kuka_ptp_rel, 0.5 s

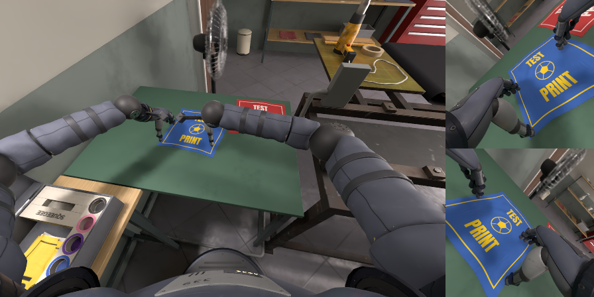R joints 72 10 -85 82 37 -77 73, 602 48 48, 0 0 -100, 100 6 0, 89, tips 15 -5 124, 21 98 125, 4 98 126, -13 99 122, -27 97 106. L joints 69 51 -80 92 59 -51 31, 624 240 48, 0 0 -100, -96 28 0, 89, tips 15 5 124, 21 -99 125, 4 -98 125, -13 -99 121, -28 -98 106. Torso joints 692. Base. Head 0 52. Camera 125 0 556, 62 0 -79, 0 -100 0

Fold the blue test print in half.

R: PTP_REL {A1 -0.27, A2 -1.12, A3 0.53, A4 -4.24, A5 -0.52, A6 0.26, A7 0.59}
R: GRIP(88.7)
L: PTP_REL {A1 0.54, A2 -4.78, A3 0.29, A4 -8.30, A5 4.28, A6 2.20, A7 -8.32}
